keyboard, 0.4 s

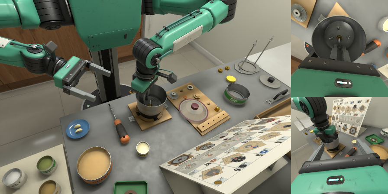R -128 368 382, 94 26 -23, -23 0 -97, 110. L 21 475 423, 0 100 0, -53 0 -85, 15. Base. Camera 550, 4 74 67, 100 -6 0

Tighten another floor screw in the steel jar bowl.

L> r1 q46
